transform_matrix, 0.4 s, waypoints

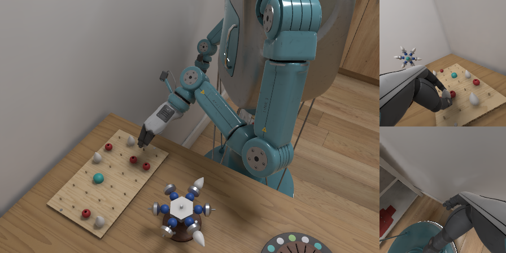R 195 -227 562, -16 77 -61, 78 -28 -56, 96, tips 15 -12 123, 21 106 124, 4 106 125. L 395 211 832, 42 -2 -91, -54 -81 -23, 9, tips 15 -30 125, 15 -62 126, 6 -44 64. Base. Camera 333 858 1598, -7 -67 -74, -99 10 0
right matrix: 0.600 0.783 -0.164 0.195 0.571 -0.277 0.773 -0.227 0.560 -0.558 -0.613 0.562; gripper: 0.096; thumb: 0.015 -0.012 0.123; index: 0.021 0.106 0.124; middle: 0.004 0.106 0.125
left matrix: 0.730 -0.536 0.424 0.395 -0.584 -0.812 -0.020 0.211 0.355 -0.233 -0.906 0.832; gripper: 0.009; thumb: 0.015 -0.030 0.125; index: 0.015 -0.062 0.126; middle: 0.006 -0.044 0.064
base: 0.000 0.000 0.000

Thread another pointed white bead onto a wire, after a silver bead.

right matrix: 0.600 0.783 -0.164 0.195 0.572 -0.276 0.773 -0.227 0.560 -0.557 -0.613 0.562
left matrix: 0.717 -0.602 0.353 0.384 -0.690 -0.684 0.237 0.242 0.098 -0.413 -0.905 0.844; gripper: 0.000; thumb: 0.016 -0.041 0.122; index: 0.017 -0.051 0.123; middle: 0.006 -0.045 0.063
